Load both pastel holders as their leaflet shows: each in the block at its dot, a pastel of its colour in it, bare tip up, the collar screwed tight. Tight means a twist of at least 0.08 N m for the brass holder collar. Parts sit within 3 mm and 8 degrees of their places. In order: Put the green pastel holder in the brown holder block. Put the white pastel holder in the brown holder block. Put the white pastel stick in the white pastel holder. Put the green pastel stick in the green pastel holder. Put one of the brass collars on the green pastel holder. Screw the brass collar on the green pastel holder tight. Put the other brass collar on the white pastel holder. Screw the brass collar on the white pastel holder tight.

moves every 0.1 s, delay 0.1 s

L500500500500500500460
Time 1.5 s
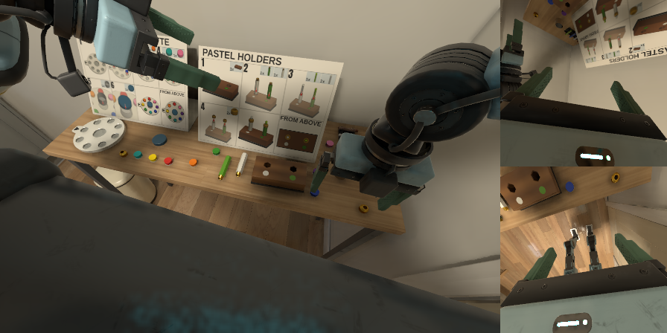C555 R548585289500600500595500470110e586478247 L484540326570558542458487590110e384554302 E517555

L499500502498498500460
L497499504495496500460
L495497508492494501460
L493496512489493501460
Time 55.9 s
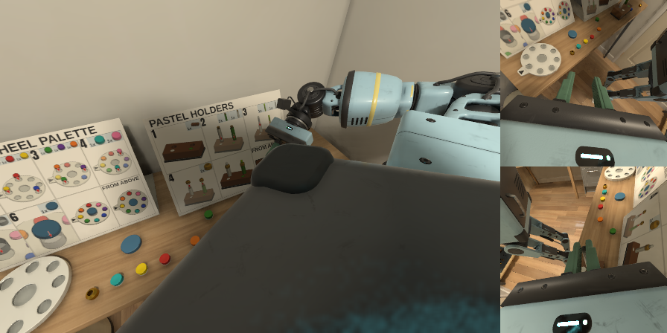C546 R513594334444553437425500567010e609548330 L391579219538563567587499451034e410556118 E446546

hold
hold
hold
R499500499
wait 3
R500501500499500501500
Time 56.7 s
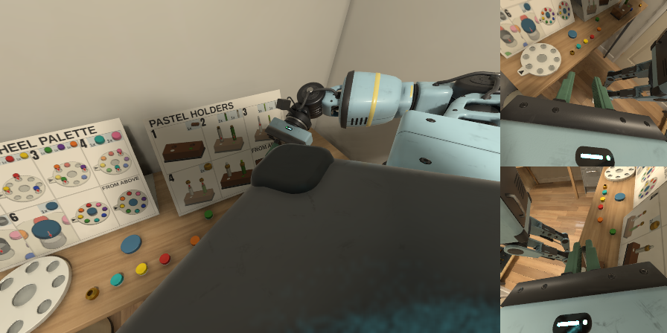C546 R513594334444553436425500566010e609548330 L391579219538563567587499451034e410556118 E446546

R500503499498500502500
R500504498497500503500
R499504498497500504500
R500505498496500504500
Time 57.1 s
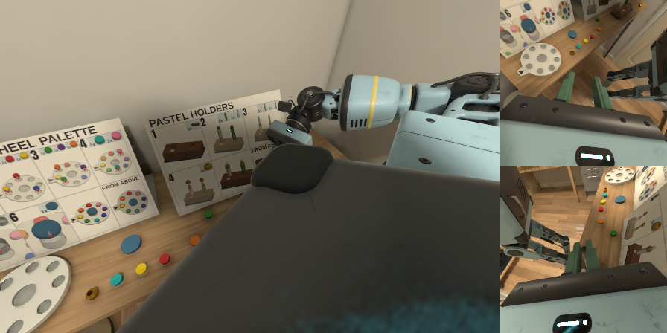C546 R513595333442549435425500566010e609548330 L391579219538563567587499451034e410556118 E446546

R500504500496500504500
R501503501496500504500
R500502500
R498502498
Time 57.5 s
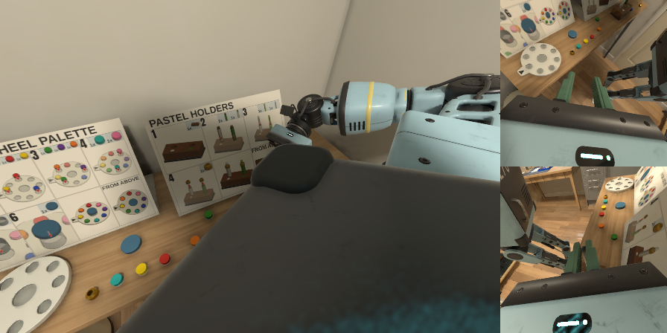C546 R513596333439541432425499566010e608549331 L391579219538563567587499451034e410556118 E446546

R497502498
R498502498
R498501498
R499501499499500500500
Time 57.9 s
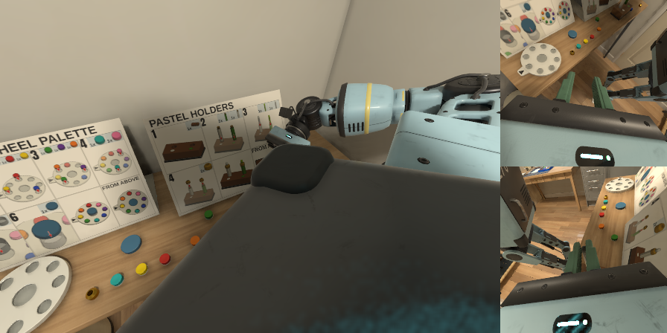C546 R512597332439541432425499566010e607549332 L391579219538563567587499451034e410556118 E446546

R500500501497500503500
R502500502494500505500
R503500502493500506500
R503500502493500506500e498505502
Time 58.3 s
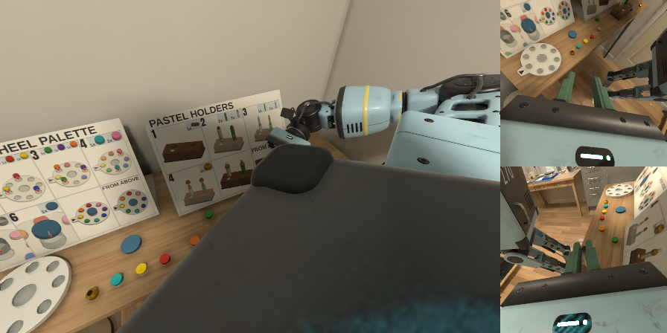C546 R512597333437534430425499566010e607549332 L391579219538563567587499452034e410556118 E446546

R503500503493500505500
R503500503494500505500
R503500503494500505500
R502501502496500503500
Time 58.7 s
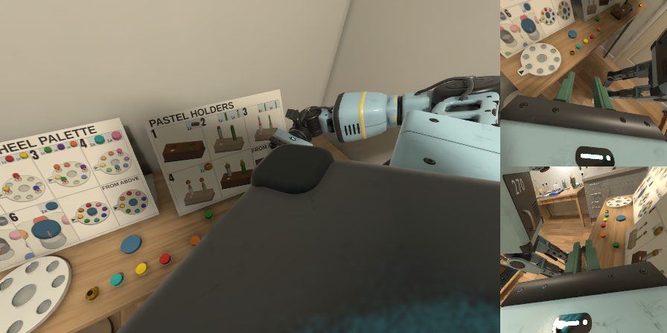C546 R514597334435522427425499567010e606550333 L391578219538563567587499451034e410556118 E446546

hold
hold
hold
R501500500500500500506
R502500502
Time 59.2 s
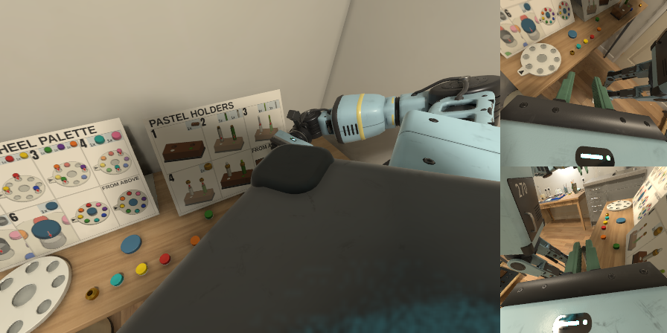C546 R514597335435519427425499567010e605551334 L391578219538563567587499451034e410556118 E446546

R503501503
R503501504
R503502504
R504503504
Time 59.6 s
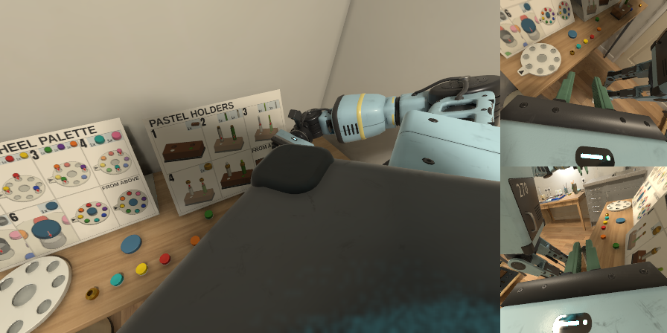C546 R515597336435519427425499567010e605551334 L391578219538563567587499452034e410556118 E446546

R503503504
R503504503
R502504502
R501505500
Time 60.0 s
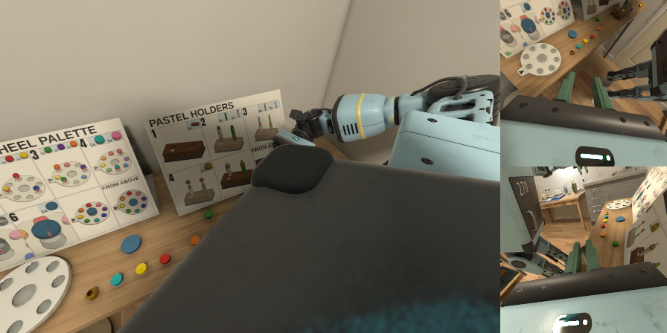C546 R516598337435519427425499567010e605551335 L391578219538563567587499452034e410556118 E446546

R500505500
R500505500
R500505500
R500505500
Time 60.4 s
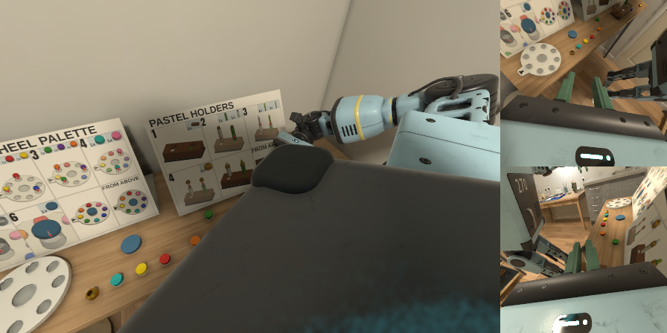C546 R517600338435519427425499567010e604551335 L391578219538563567587499451034e410556118 E446546

R500505500
R500506500
R500506500
R500505500
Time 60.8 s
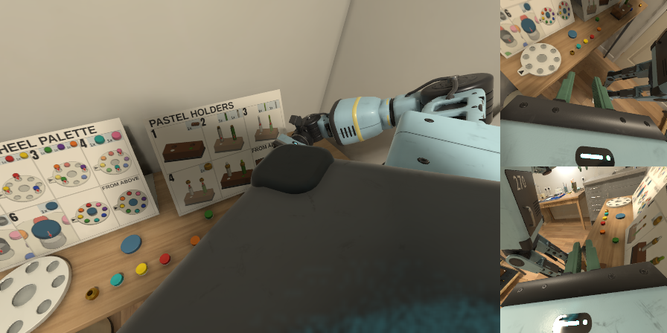C546 R516603337434519427425499567010e603551336 L391578219538563567587499451034e410556118 E446546

R500505500
R500505500
R500505500
R500505500
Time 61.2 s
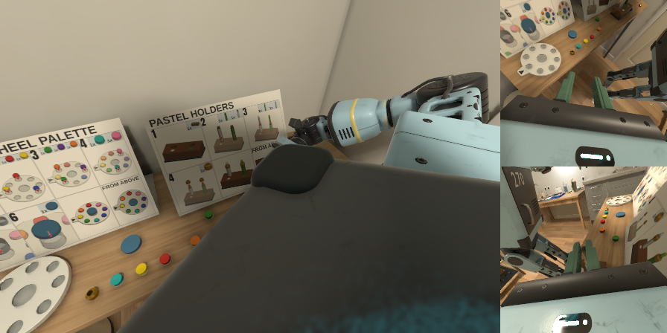C546 R516605337434519427425499567010e602551337 L391578219538563567587499451034e410556118 E446546

R500505500
R500505500
R500505500
R500505500
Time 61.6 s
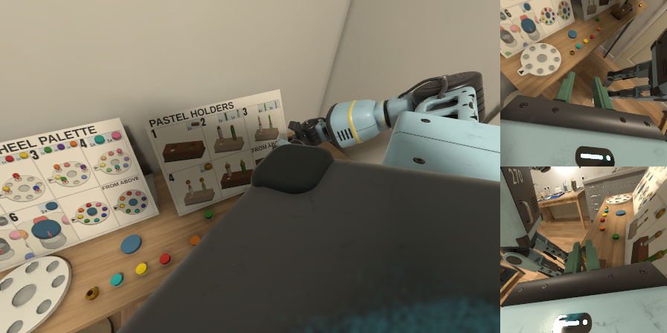C546 R516607337434519427426499567010e601551338 L391578219538563567587499451034e410556118 E446546

R501504500
R500500500500500500500
R500500500
hold
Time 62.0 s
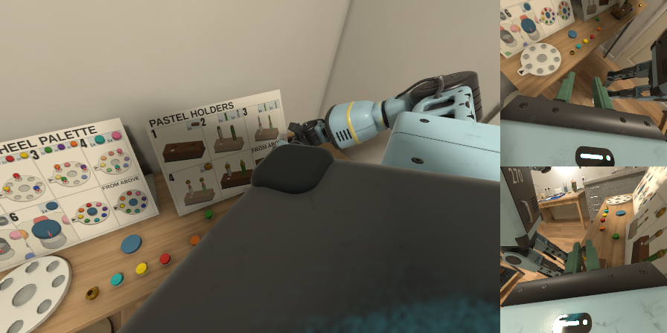C546 R516608338434518427426499567010e600551339 L391579219538563567587499452034e410556118 E446546

hold
hold
hold
R500500500500500500515
R501500500
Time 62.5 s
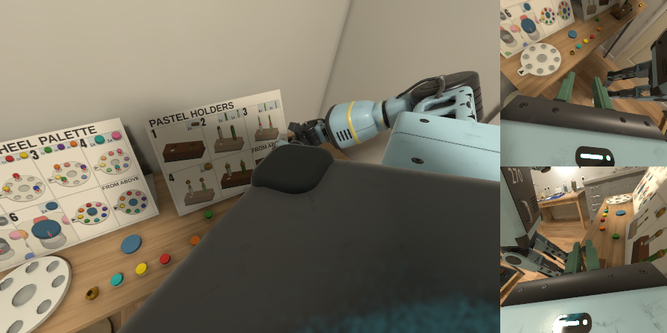C546 R516608337434518427426499567010e600551338 L391578219538563567587499451034e410556118 E446546

hold
R500500500
hold
hold
R502491503502499500500
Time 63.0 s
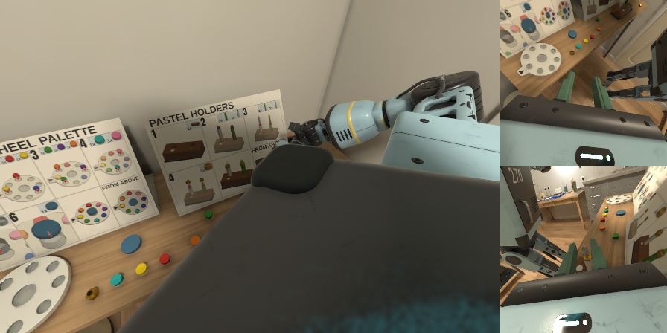C546 R516608337434518427426499567025e600551338 L391578219538563567587499451034e410556118 E446546

R505482506505499501500
R506483508509498504500
R507490508512497506500
R507495509515496507500
